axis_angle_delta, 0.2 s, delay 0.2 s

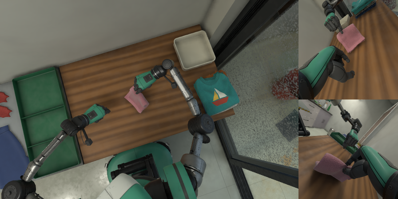R 524 -171 115, -12 47 -87, -19 85 49, 2, tips 15 32 125, 16 53 126, 7 45 63, -10 43 56, -22 42 51. L 467 37 90, 5 -16 -99, -35 92 -16, 18, tips 15 -24 124, 15 -70 125, 7 -43 74, -10 -41 66, -22 -39 60. Base. Camera 301 -155 1164, 16 -5 -99, -32 -95 0

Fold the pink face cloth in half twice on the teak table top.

right position: -0.3 1.2 2.2; rotation: 0.89 0.42 -0.16 0.1; gripper: 0.0; thumb: 0.0 1.5 -0.4; index: 0.2 -1.2 -0.4; middle: 0.0 0.0 0.0; ring: 0.0 0.0 0.0; little: 0.1 -0.1 0.1
left position: 0.0 0.0 0.0; gripper: 1.7; thumb: 0.0 -0.1 0.0; index: 0.0 0.1 0.0; middle: 0.0 0.0 0.0; ring: 0.0 0.0 -0.1; little: 0.0 0.0 0.0
base: 0.0 0.0 0.0
